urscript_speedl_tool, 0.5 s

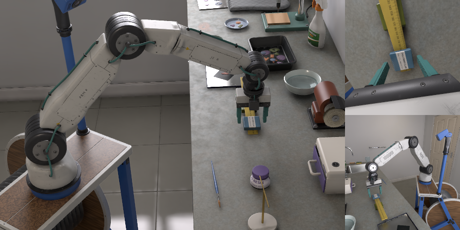R 210 1172 1597, 0 99 12, 100 0 -1, 76. Camera 1209, -3 58 81, 100 5 0

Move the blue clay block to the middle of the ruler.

speedl(in_tool([-0.001, 0.001, 0.022, 0.00, 0.00, 0.00]), a=5)
rq_move(80)
